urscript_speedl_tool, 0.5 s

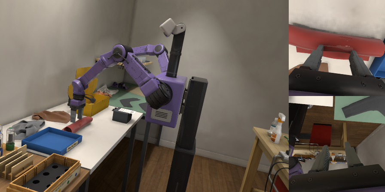R -22 256 1879, 65 75 -11, 1 14 99, 40. L -327 494 1301, 0 100 0, -26 0 -97, 66. Base. Camera 554, 4 22 98, 99 -17 0

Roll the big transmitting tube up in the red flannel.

speedl(in_tool([0.000, 0.000, 0.000, 0.00, 0.00, 0.00]), a=5) # right
rq_move(147) # right
speedl(in_tool([-0.024, -0.001, 0.002, 0.00, 0.00, 0.00]), a=5) # left
rq_move(76) # left
set_base([0.000, 0.000, 0.000])
